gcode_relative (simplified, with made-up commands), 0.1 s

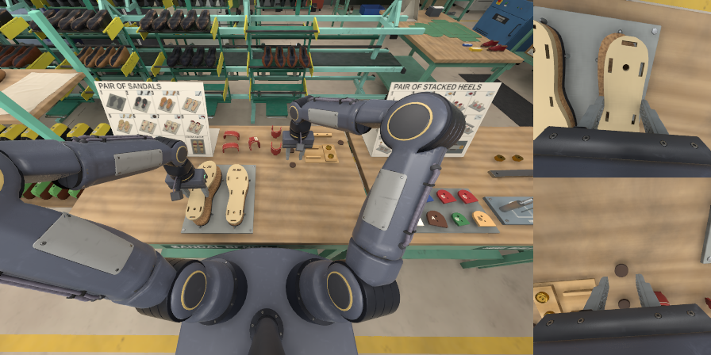R 525 -113 65, 0 0 -100, 0 100 0, 42. L 351 250 63, 0 0 -100, -4 100 0, 56. Base. Head 0 56. Camera 44 1 627, 56 0 -83, 0 -100 0

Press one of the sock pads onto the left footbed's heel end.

T1 G91 G1 X0.5 Y-0.4 Z-0.3
T2 G91 G1 X0.0 Y0.0 Z0.0 A0.0 B0.0 C0.0 S45.7
